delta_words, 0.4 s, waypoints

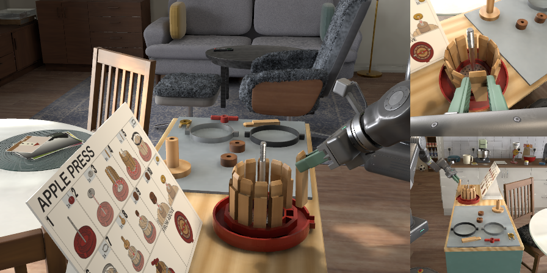R 189 394 876, -59 62 51, 61 -7 79, 23. Base. Camera 561, 0 36 93, 100 1 0

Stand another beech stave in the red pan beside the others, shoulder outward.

R left 20 down 23 away 3 tipnear 1 cw 1 tipleft 4 close 23 B500500500
